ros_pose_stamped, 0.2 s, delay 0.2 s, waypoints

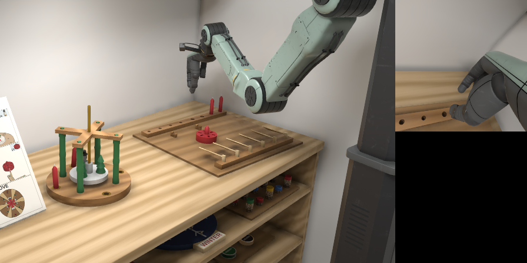R 770 -229 156, 12 2 -99, 83 -55 9, 16, tips 20 31 148, 20 81 150, 8 52 89, -13 49 80. Base. Camera -594 1101 726, 66 -66 -36, -69 -72 7
pose: {position: {x: 0.7704, y: -0.2289, z: 0.1559}, orientation: {x: 0.878, y: 0.475, z: 0.055, w: 0.021}}
gripper: {position: 0.0160}
thumb: {thumb_x: 0.0196, thumb_y: 0.0314, thumb_z: 0.1483}
index: {index_x: 0.0202, index_y: 0.0808, index_z: 0.1502}
middle: {middle_x: 0.0082, middle_y: 0.0522, middle_z: 0.0894}
ring: {ring_x: -0.0135, ring_y: 0.0487, ring_z: 0.0795}
base: {forward: 0.0000, left: 0.0000, turn_left: 0.000}

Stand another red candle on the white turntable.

pose: {position: {x: 0.7776, y: -0.3343, z: 0.1222}, orientation: {x: 0.917, y: 0.389, z: 0.082, w: 0.010}}
gripper: {position: 0.0154}
thumb: {thumb_x: 0.0189, thumb_y: 0.0317, thumb_z: 0.1490}
index: {index_x: 0.0196, index_y: 0.0803, index_z: 0.1494}
middle: {middle_x: 0.0083, middle_y: 0.0525, middle_z: 0.0887}
ring: {ring_x: -0.0135, ring_y: 0.0487, ring_z: 0.0796}
base: {forward: 0.0004, left: 0.0000, turn_left: 0.000}
